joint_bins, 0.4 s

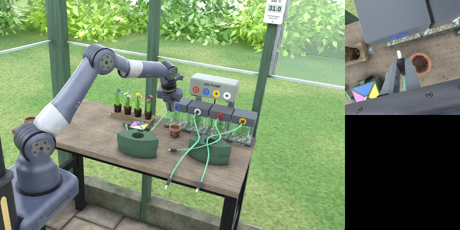R joints 29 49 51 11 62 -33, 650 -282 136, 36 -1 -93, 0 -100 1, 12. Torso joints 417. Base. Camera -712 -759 746, 86 30 -41, 35 -93 7

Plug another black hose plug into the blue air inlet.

127 140 107 127 136 131 1 128 128 128 128
